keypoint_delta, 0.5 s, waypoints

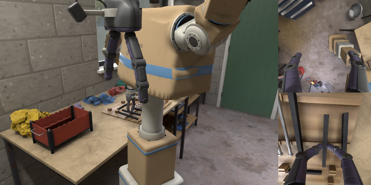R -53 636 1360, 0 100 1, -50 0 -87, 10, tips 0 -13 147, 0 14 147. L -29 113 367, 0 100 0, -50 0 87, 126, tips 0 75 146, 0 -74 147. Base. Camera 672, 0 34 94, 100 -1 0

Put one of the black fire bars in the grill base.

R486471491495500490505500507t500538472i500448455 L500500501500500500500499500 B500499500
